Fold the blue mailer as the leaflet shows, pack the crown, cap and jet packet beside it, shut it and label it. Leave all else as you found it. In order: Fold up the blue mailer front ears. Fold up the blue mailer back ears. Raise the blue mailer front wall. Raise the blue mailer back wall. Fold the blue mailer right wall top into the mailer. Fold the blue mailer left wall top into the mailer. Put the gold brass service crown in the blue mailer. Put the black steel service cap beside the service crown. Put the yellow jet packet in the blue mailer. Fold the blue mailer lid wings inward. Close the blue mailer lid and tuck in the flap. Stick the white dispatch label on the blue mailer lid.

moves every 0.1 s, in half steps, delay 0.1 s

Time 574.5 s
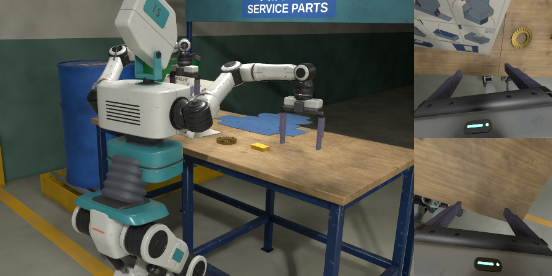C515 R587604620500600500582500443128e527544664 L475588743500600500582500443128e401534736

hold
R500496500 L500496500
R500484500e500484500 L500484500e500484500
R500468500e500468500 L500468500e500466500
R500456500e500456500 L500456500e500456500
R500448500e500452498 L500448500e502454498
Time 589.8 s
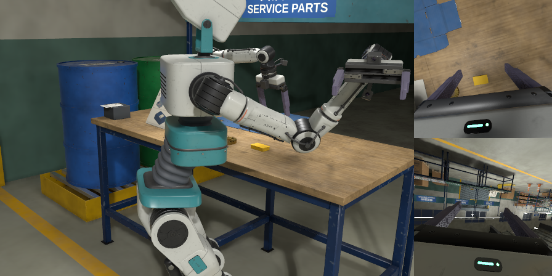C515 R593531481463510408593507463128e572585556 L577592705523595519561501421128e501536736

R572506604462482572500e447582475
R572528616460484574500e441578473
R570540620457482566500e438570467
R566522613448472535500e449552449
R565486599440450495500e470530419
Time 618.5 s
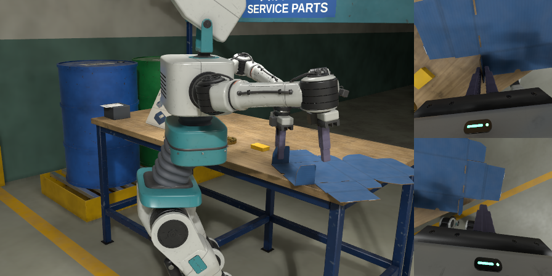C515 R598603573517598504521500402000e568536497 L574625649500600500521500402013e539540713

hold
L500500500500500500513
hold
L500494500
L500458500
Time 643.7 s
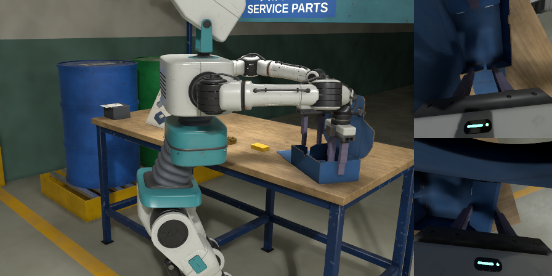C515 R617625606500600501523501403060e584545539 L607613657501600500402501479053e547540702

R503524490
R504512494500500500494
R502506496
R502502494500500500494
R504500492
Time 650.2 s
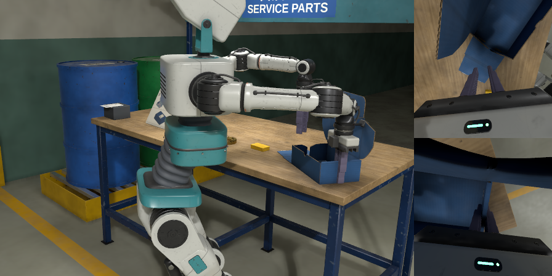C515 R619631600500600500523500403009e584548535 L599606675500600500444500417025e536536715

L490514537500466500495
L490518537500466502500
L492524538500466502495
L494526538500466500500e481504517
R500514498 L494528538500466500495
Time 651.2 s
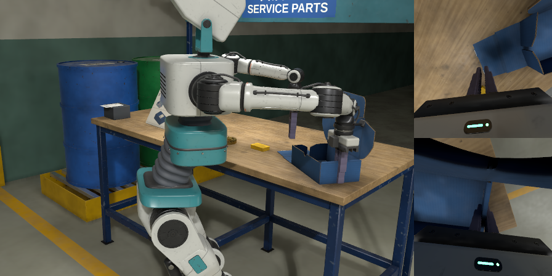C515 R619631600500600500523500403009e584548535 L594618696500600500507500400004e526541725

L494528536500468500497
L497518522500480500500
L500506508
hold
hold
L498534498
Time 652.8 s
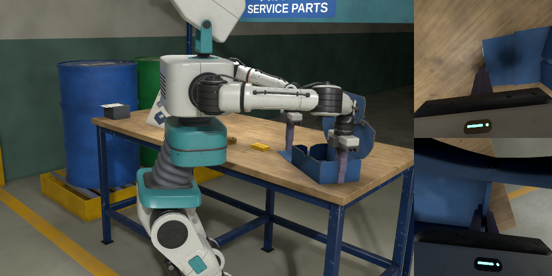C515 R619631600500600500523500403009e584547535 L592630697499600503523503403000e526545724

L507458480506500502500
L502484500498502500500
L495518524488502497500
L493542528488500497500e477512517
L497546514e492514506
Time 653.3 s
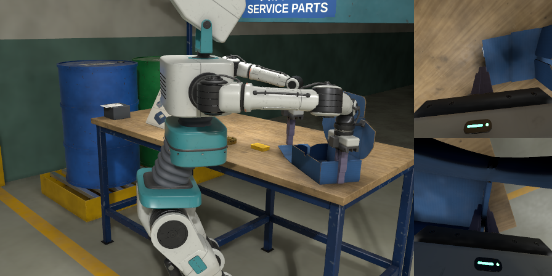C515 R619631600500600500523500403009e584547535 L592627699500600502523502403000e524544726

L505530490498500500500e506510496
L507508478498500500500
L507482478
L505468484496500500500
L509456474486502497500
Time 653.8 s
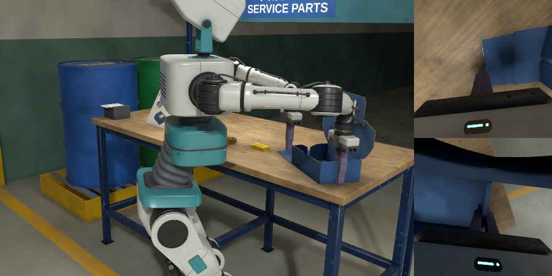C515 R619631600500600500523500403009e584547535 L592630697500600501523501403000e525544725

L510452465478502495500
L512462459472500493500
L512474457468500492500
L512488455466502492500
L510498457468502494500
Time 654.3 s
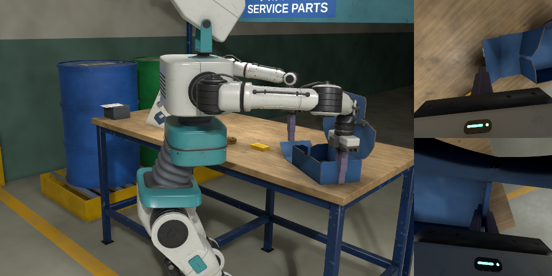C515 R619631599500600500523500403009e584547535 L594619691505598480523480405000e520545728

L508506468480502495500
hold
L504502494498500500500
hold
L500502500498500500500
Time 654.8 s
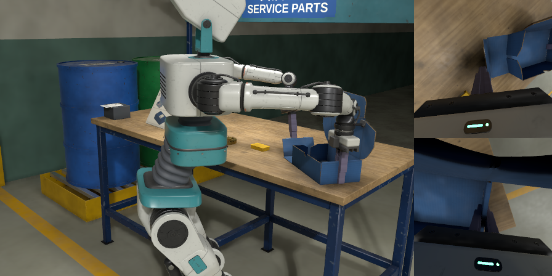C515 R619631599500600500523500403009e584547535 L595619686507595469522468408000e519547729

hold
hold
L502502498
L504504496498500500500
L507510476490500499500
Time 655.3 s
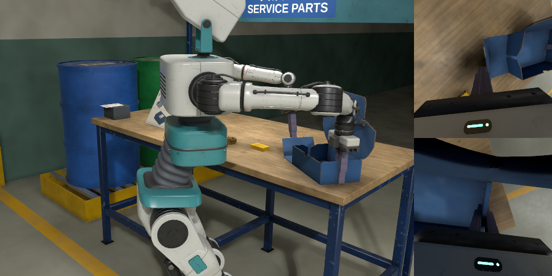C515 R619631599500600500523500403009e584547535 L595619686508594468522467408000e519547729

L512520459484500497500
L510538465486500497500
L507544478492500498510e506514496
L505510482
L507466478498500500540
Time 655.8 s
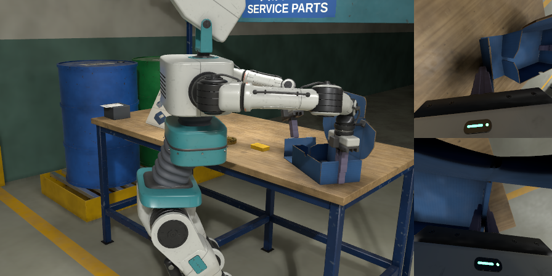C515 R619631599500600500523500403009e584547535 L597625679510591459521458412000e520550728

L508440470498500498540
L510438463496500498540
L515452447494502498540
L519470435494502500500
L518488427494500500500
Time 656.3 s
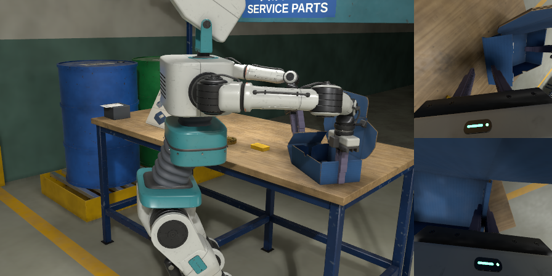C515 R619631599500600500523500403009e584547535 L599612668510589456520455413062e524547726

L518500427e535494476
L517510435506500502500
L515514445516500503500
L512518463526500507503
L511522481532500508508
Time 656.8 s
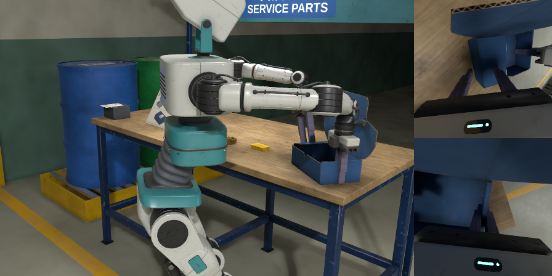C515 R619631599500600500523500403009e584547535 L603613651509592462521461410062e536543716

L514526493534500508500
L516532497536500508503
L512540503534500508500
L506544506530500506500
L501546512520500505500
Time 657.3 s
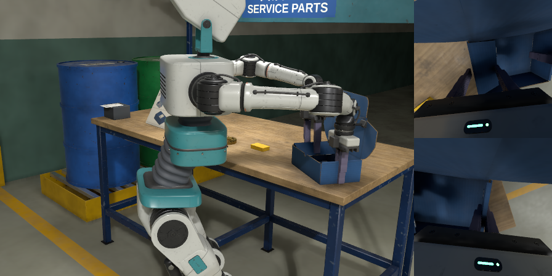C515 R619631599500600500523500403009e584547535 L606620649501600493523493403065e548541699

L499544514510500501494e509508485
L497536516
L497526516502500500494
hold
L500504506500500502494
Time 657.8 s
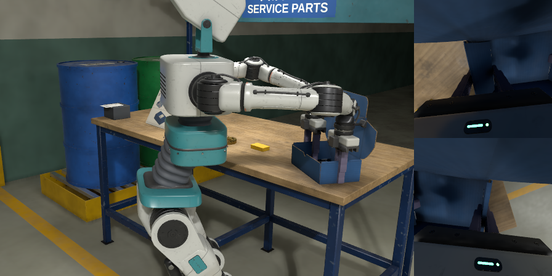C515 R619631600500600500523500403009e584547536 L605629652500600500523500403055e549543698

L500500506
R498516498 L501500510500500500494
L499498512
L499498514500500500494
L499498514
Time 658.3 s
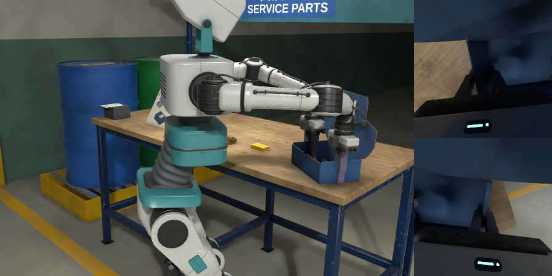C515 R619631601500600502523502403009e584547535 L605630653500600500523500403039e549543699

L499498514500500500494
hold
L501498512502500500494
L501498512
L499498514502500502494
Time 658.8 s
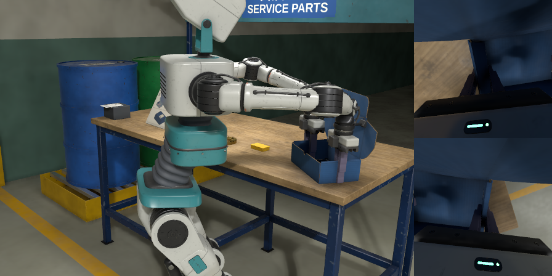C515 R619631601500600503523503403009e584547535 L605629654500600499523499403031e548543700

hold
L499498510502498500494
hold
L500498508502500502494
hold
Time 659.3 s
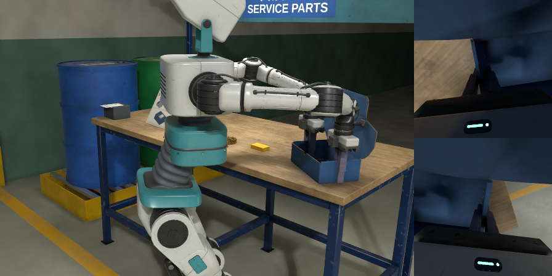C515 R619631601500600502523502403009e584547535 L605629655500600500523500403021e548543701

L502498504500500500494
hold
L502498502500500500494
hold
hold
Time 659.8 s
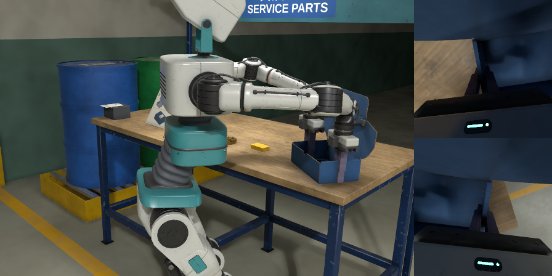C515 R619631601500600502523502403009e584547535 L605629656500600500523500403016e548543701

hold
L502498500500500500495
L502498500500500500504
L502500498500500500504
L500500498
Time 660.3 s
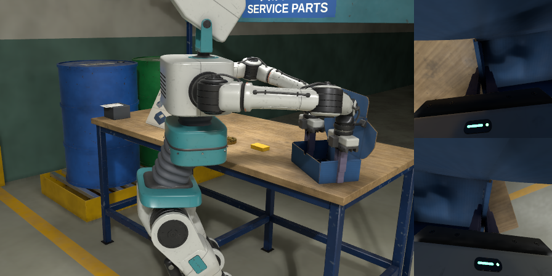C515 R619631601500600503522503403009e584547535 L605629656500600500523500403013e548543701

L500500498500500500504
hold
L502498498500500500504
hold
hold
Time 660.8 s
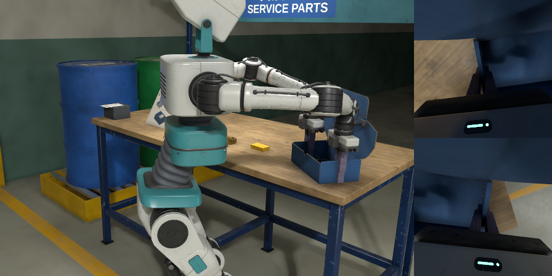C515 R619631601500600502523502403009e584547535 L605629656500600501523501403011e548543701

L502500498498500500500
L502500498498500500504
hold
L502500498498500500507
L502504498
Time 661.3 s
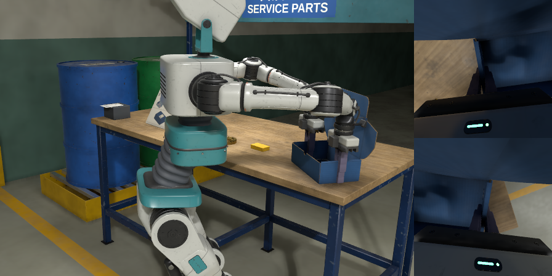C515 R619631601500600502523502403009e584547535 L605629656500600501523501403010e548543700

L502506498
L500510498
L500510498
L500512498
L500512498
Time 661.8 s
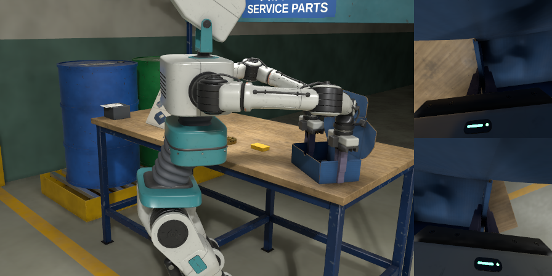C515 R619631601500600501522501403009e584547536 L605631656500600500523500403010e548544701

L500514500
L500516500
L500518500
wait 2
L500512500500500502509
L500506500
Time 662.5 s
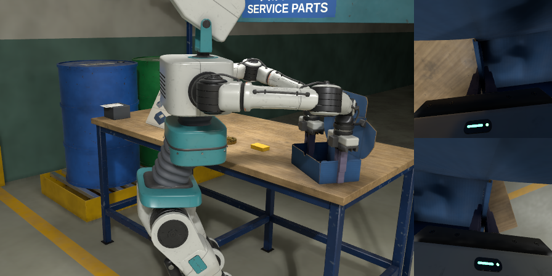C515 R619631600500600500523500403009e584547536 L605631656500600500523500403010e548545701

L500502500
L500492498
L500472498
L500458498500500500500
L502466500500500500509
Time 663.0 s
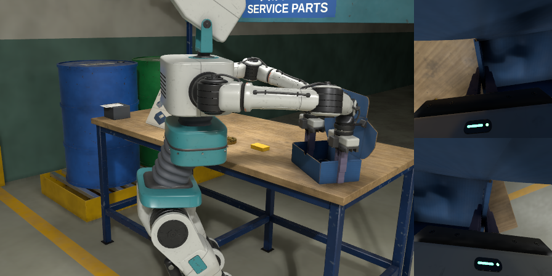C515 R619631601500600504523504403009e584548534 L605627656499600501523501403012e548542701

L502482500498500498509
Le496488504
hold
hold
L502500502500500502504
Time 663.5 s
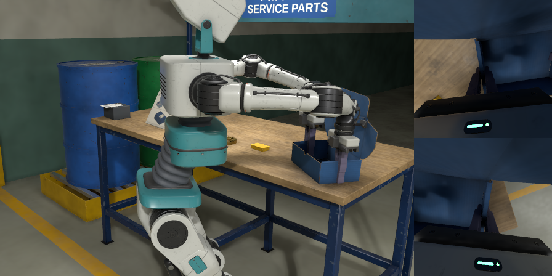C515 R619631601500600503522503403009e584548535 L605625656500600500523500403012e547540701

hold
hold
L500502500500500500504
hold
L502500500498500498504
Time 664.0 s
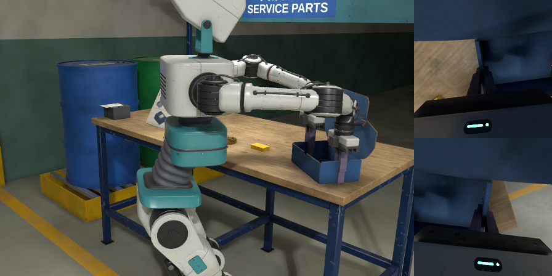C515 R619631601500600502522502403009e584548535 L605625656499600501523501403010e548540700

L502506500
L502514498
L502518498
L502520498500500500504
L500524498500500500500
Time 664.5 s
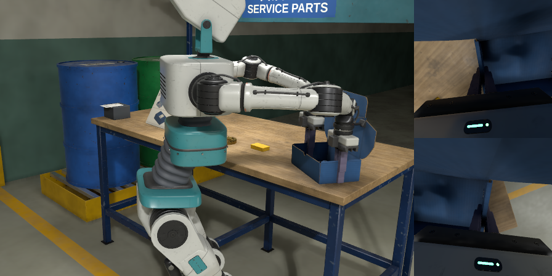C515 R619631600500600500522500403009e584547536 L605627656500600500523500403009e548542701

L500532498
L500540498
L500542498
L498542498
L498540498
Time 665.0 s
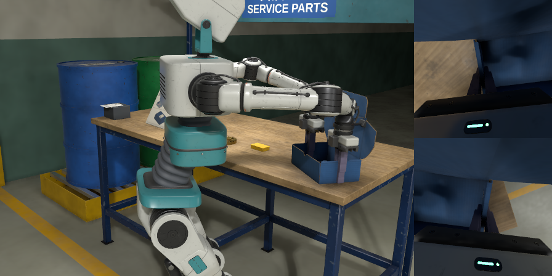C515 R619631600500600500522500403009e584547536 L605630656500600500523500403010e548544700

hold
hold
hold
R498512496500500502510 L498524498500500502507
R496506496500500502517 L498520498
R494502498 L498518498
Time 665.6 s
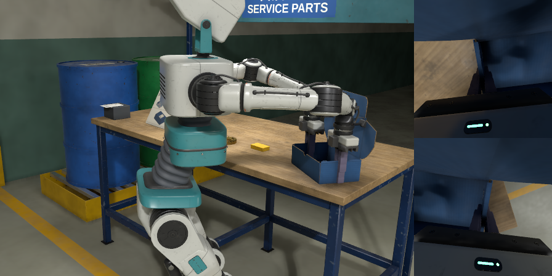C515 R619631600500600500522500402018e584547536 L605631656500600500523500403009e548544700

R494490502 L498514498
R498452502500498500500
R500414502e498450492
R498396504500500498500
R494402508504500496497
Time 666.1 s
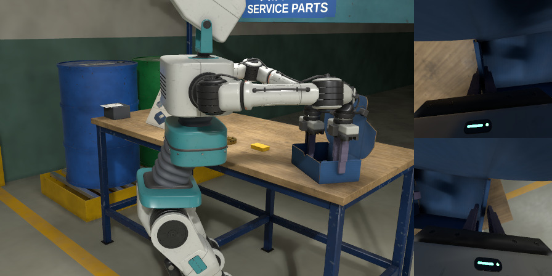C515 R618615601501600501523500403026e583539534 L605631656500600500523500403009e548544701

R483434523509496487500
R470468538517494477500
R462490544521494471500
R462498546521494471497
R462500546521494471500
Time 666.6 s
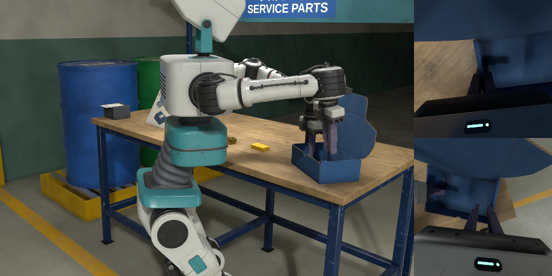C515 R610605610522596515528509404020e581534526 L605631656500600500523500403009e548544701

R462500546521494471497e497498490
R460500546521494471500e500498498
R460500546521494471497e503506510
R460500546521494473500e505512518
R462498546521494473497e507522526
